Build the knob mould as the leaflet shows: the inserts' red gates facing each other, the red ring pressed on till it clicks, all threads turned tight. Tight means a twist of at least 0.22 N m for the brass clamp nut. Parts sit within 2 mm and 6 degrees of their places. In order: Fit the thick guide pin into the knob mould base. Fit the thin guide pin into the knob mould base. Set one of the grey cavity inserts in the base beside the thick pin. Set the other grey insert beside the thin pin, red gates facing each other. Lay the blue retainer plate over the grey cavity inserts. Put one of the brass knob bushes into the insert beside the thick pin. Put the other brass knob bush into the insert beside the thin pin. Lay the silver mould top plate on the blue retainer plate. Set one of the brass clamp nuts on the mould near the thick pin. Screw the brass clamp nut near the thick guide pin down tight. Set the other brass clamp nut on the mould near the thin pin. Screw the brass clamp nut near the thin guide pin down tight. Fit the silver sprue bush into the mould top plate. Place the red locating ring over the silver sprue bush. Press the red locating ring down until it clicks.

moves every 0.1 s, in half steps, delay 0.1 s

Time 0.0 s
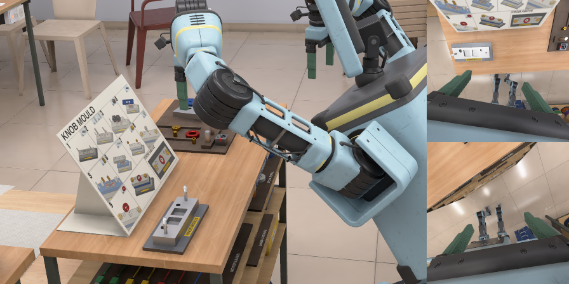C524 R566661711500600499552501586110e610634768 L484656657499600501551500586110e500629587

hold
R500494500e492504501 L500494500e489512504
R502480500e479504503 L502478500e476522513
R500464500e473496502 L500462500e478512515
R500450500502500502500e474484498 L500450498e490484513
R502444498e479476495 L502446498500500502500e503462507
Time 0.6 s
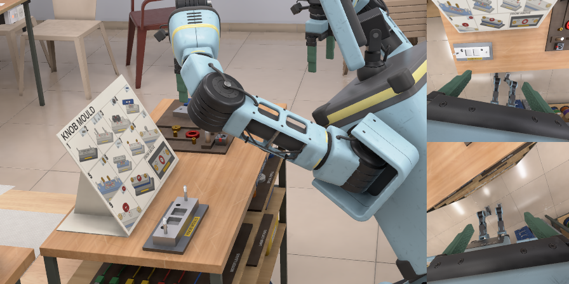C524 R566653711499600500552501586110e605633768 L484648656499600501551500586110e497630589

R502448498500500500500e485472494 L502448500e508454503
R500456500e491470495 L500456502e508456503
R496468501e498470498 L498470502500500498500e504462501
R496486501e504478501 L496488501e500476498
R498498502500500498500
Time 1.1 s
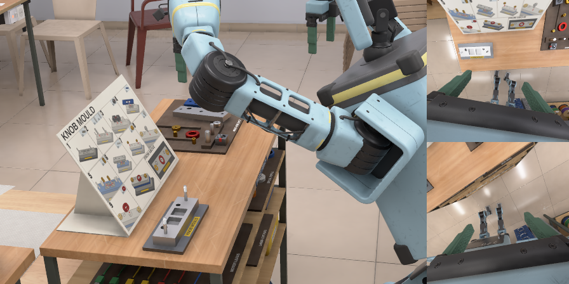C524 R566643711499600500551501586110e603625768 L484638657499600501550500586110e498619590

hold
hold
hold
hold
B500500503
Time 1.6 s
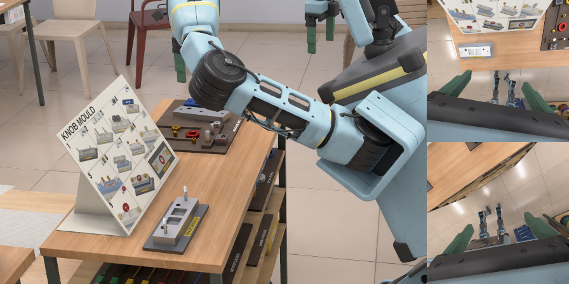C524 R566643711500600500552500586110e603625768 L484638657499600501550500586110e498620590

B501499511
L500500500 B501499521
R500500500 B501498531
B502497540
B503497549
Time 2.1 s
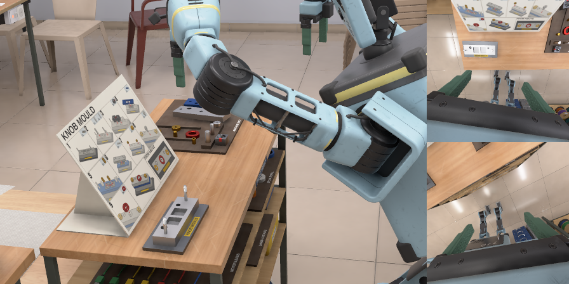C524 R560643707500600500544500590110e591625767 L483638645499600501543500591110e503620580

B503496556
B503496563
B504496569
B504495575
B504495578
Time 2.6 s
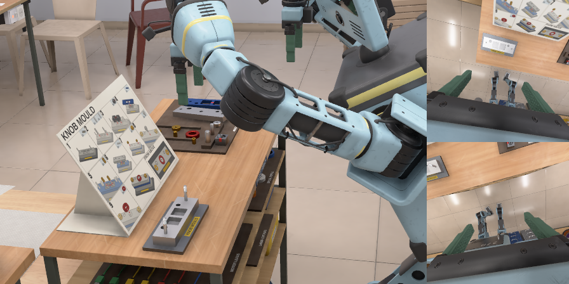C524 R543643694500600500521500598110e560625759 L484638615499600501519500598110e519620556

B504495580
B504495581
B504495582
B504495580
B504495577
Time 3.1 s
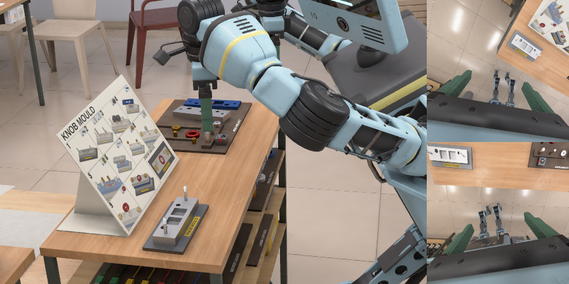C524 R529643672500600500491500600110e525625739 L495638579498600500489500599110e546620534

B504495573
B504496568
B504496562
B503496556
B502497548
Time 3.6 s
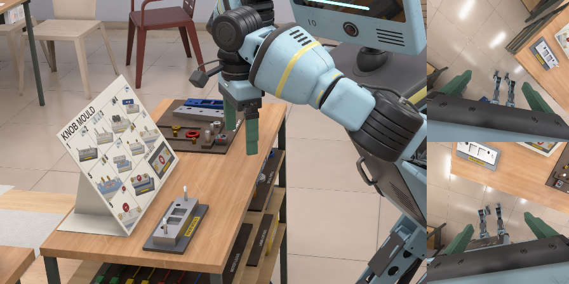C524 R522643651500600500466500594110e502625716 L512638553498600500465499594110e573620522

B502498538
B501498529
B501499519
B501500510
hold
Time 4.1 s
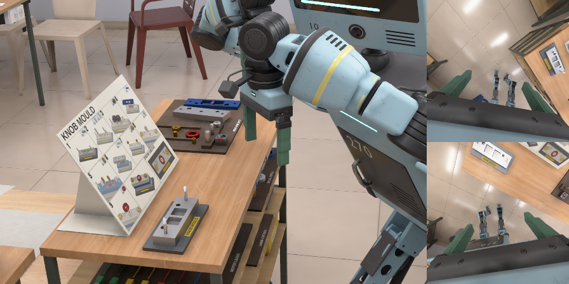C524 R521643643500600500457500590110e494625705 L520638544499600500456500590110e584620519

hold
hold
hold
hold
R494510513500498500460e503502523
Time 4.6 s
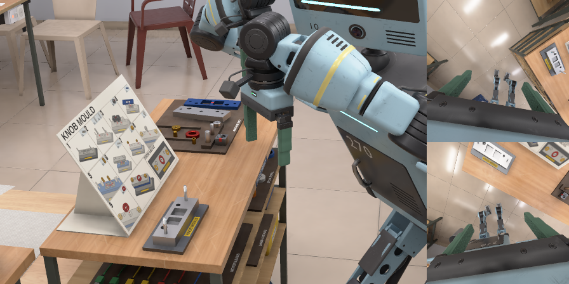C524 R521643643500600500457500590110e494625705 L520638544499600500456500590110e584620519

R489520531500498500460e510498552
R482532552500496500460e517504579
R476540567500492500460e512530585
R472548581500492500462e509556588
R467554586500492500500e516564593
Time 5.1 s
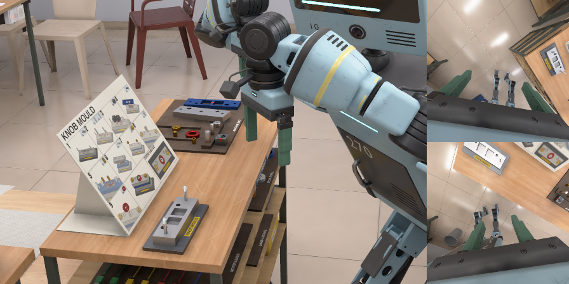C524 R515652657500600500453500588043e497631724 L520638544499600500456500590110e584620519

R467556588500492500500
R468556590500490500500
R468556590502490500500
R469554588502492500500
R467554586500492500500
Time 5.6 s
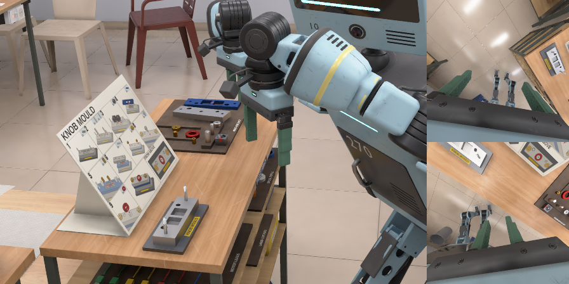C524 R507668682500600500446500584034e509647750 L520638544499600500456500590110e584620519

R467556588500492500500
R469556588500492500500
R469554588500490500500
R467554588500490500500
R467556588502492500500e581514542
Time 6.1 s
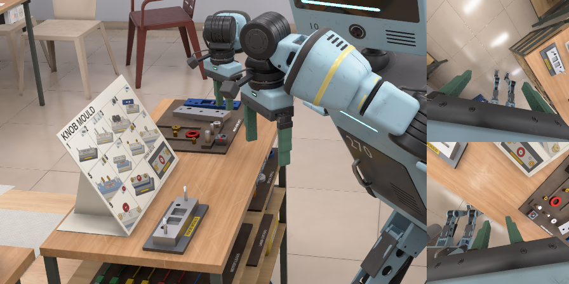C524 R498683706501600499439501579034e533655769 L520638544499600500456500590110e584620519

R467556588502492502500e574514533
R467554586500490502500
R467554586500490502500
R467556586500492500500
R470552576500492500500
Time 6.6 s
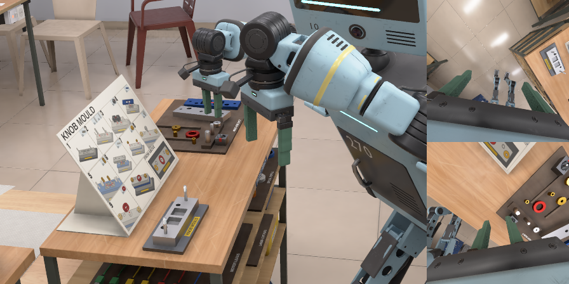C524 R490698730500600500433501574034e550657775 L520638544499600500456500590110e584620519

R474548563500494502500e523506506
R484542538500496502500
R491534517
R497524506
R498512502
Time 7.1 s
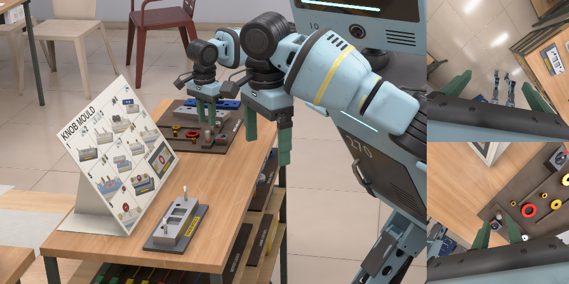C524 R486708740500600499430501572034e553657776 L520638544499600500456500590110e584620519

hold
R500502498
hold
hold
R498512502
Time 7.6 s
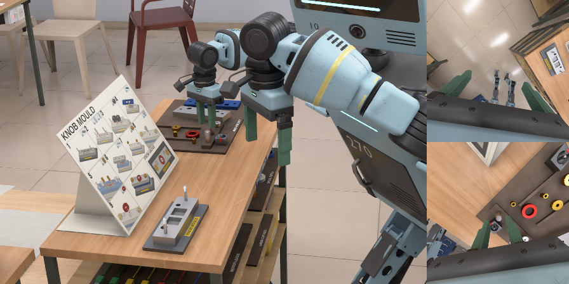C524 R486709740500600500430500572034e554657776 L520638544499600500456500590110e584620519

R497526504502500500500
R499536504
R500536500
R500532500
R500526500
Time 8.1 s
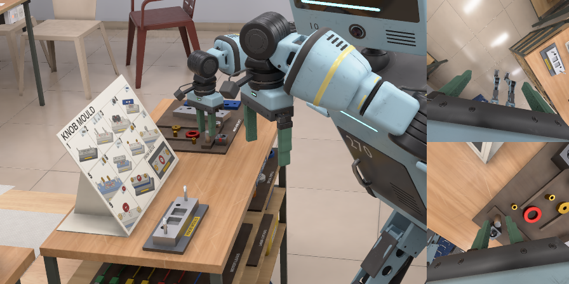C524 R486718740500600501430500572034e553657776 L520638544499600500456500590110e584620519

R500514500
R500504500
hold
R500500500500500500466
hold
hold
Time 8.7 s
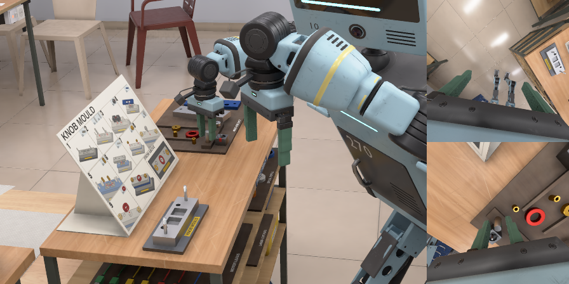C524 R486719740500600501430499572020e553657776 L520638544499600500456500590110e584620519

hold
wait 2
R500498500
R500482500
R500462500
R500438498e500506500
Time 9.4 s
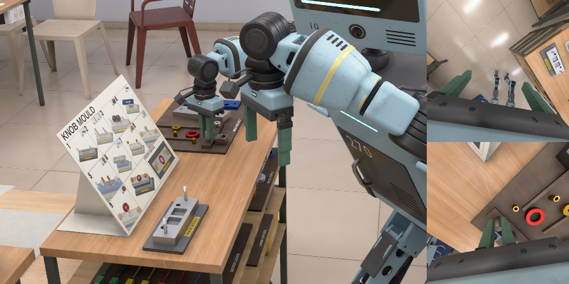C524 R486717740500600501430499572015e553657776 L520638544499600500456500590110e584620519

R498422490e492508499
R493422467500498500500
R489434440500494500500
R484460415500490498500
R480484400500486498500
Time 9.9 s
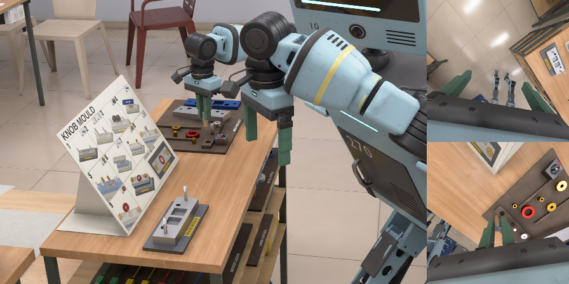C524 R484699731499600500428499570015e544657773 L520638544499600500456500590110e584619519

R479498394500486500500
R480500392500486500500
R480500392500486500500
R480498392500488500500
R480498392498488500500
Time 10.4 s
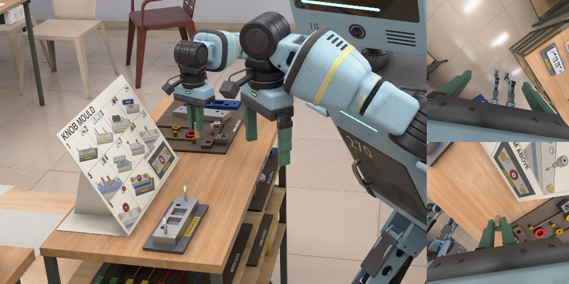C524 R478698702500600501420499560015e520657761 L520638544499600500456500590110e584620519

R479500394498486500500e423496434
R479500394500486502500
R480498392500488502500
R480498392498488500500
R477500394498488500500
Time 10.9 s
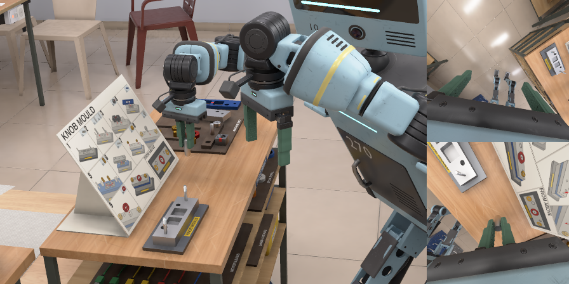C524 R472698673500600501413500550015e500656740 L520638544499600500456500590110e584620519

R477500394500486502500
R480500392500486502500e456492402
R482500392500488500500e464490402
R480498392500488500500e471492399
R480500392500488500500e477496394
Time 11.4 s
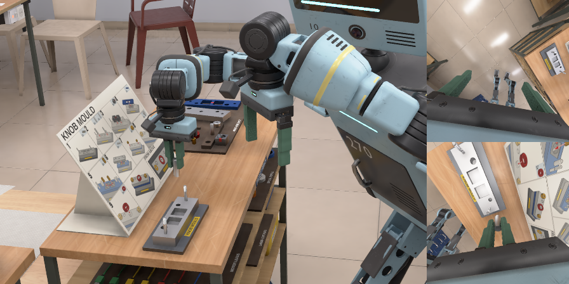C524 R467698644500600501408500539015e489655712 L520638544499600500456500590110e584620519

R479500394498486502500e485496397
R479502398498486502500e493496400
R481512408498486502500e498502407
R486530431e502510434
R490550458
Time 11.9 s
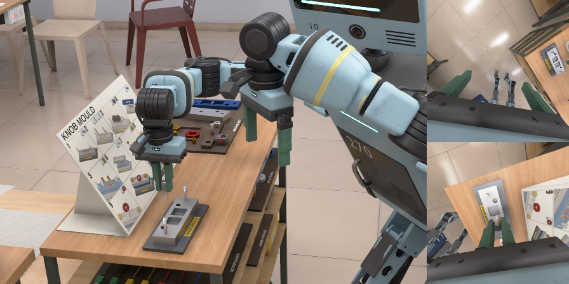C524 R461700617500600500404500528015e487655687 L520638544499600500456500590110e584620519

R494550483
R497540495500500500500
R498524500
R500512500
R500504502
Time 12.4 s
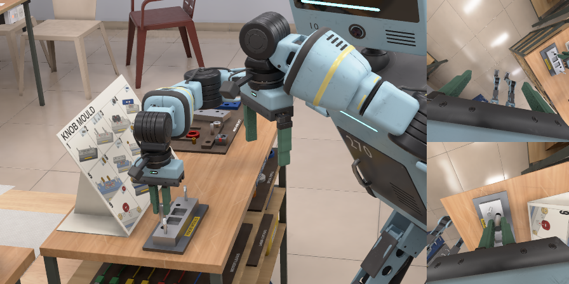C524 R460710613500600500404500527015e487660685 L520638544499600500456500590110e584620519

hold
hold
hold
R502510500
R502520502
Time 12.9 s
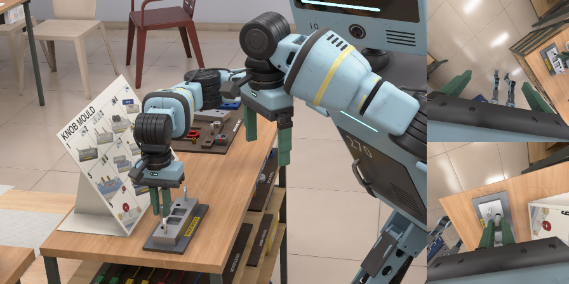C524 R460711613500600500404500527015e487660685 L520638544499600500456500590110e584620519

R500524502
R500524500
R502526500
R500528500
R500516500
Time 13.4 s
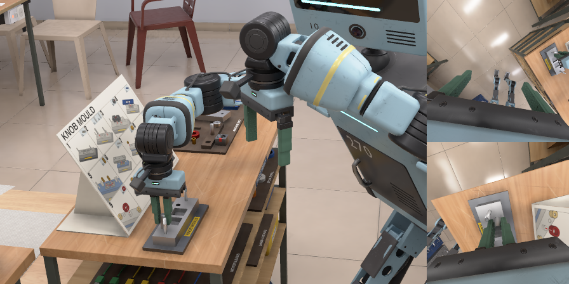C524 R461718614500600500404500527015e487664686 L520638544499600500456500590110e584620519

hold
hold
R500502500500500498513
hold
R500502500500500500500
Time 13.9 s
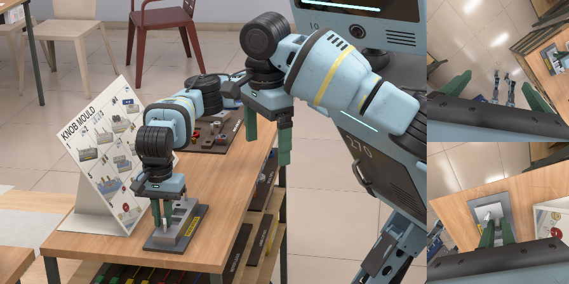C524 R461719614501600500404500527028e487664685 L520638544499600500456500590110e584620519

R500500500
R500490500
R500474500
R501456506
R504442517e497466518
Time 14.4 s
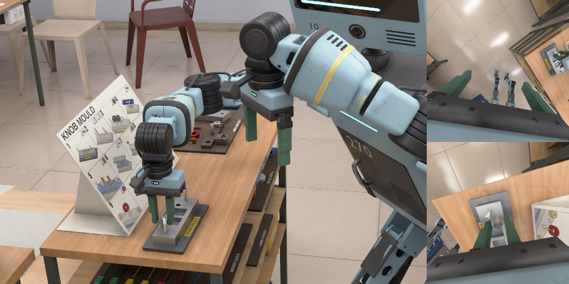C524 R461714614500600500404500527028e487662686 L520638544499600500456500590110e584620519

R508446540500500500503
R512468569
R517488589
R519496602
R523500606
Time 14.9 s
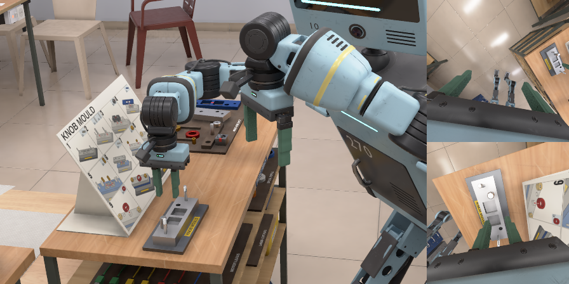C524 R464706633500600500404500528031e487659706 L520638544499600500456500590110e584620519

R522502608e523498605
R522502608
R522500608
R522500608
R520500608
